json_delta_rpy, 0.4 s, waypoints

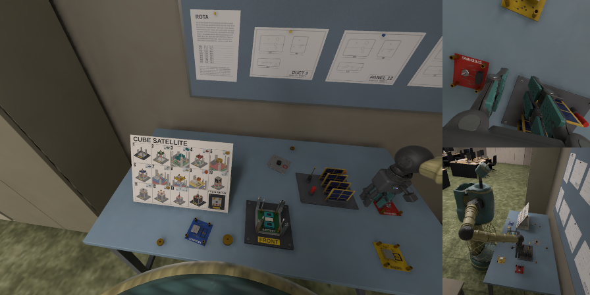R 688 -428 90, -1 0 -100, -20 98 0, 39. Base. Camera 130 23 746, 70 22 -68, 30 -95 0

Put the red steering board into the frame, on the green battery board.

{"arm": {"position": {"x": 55.3, "y": -77.5, "z": -22.6}, "rotation": {"roll": 0.2, "pitch": -0.5, "yaw": 0.5}}}
